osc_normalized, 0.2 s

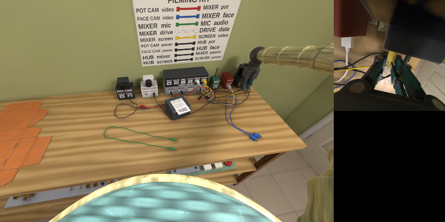R 916 -505 46, 2 -9 -100, 20 -98 9, 20. Base. Head 3 48. Camera 124 3 637, 67 3 -74, 5 -100 0

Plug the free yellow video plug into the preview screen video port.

[-0.079, -0.018, 0.001, 0.000, 0.000, 0.000, 1.00, 0.003, 0.000, 0.004, 0.000, 0.000]
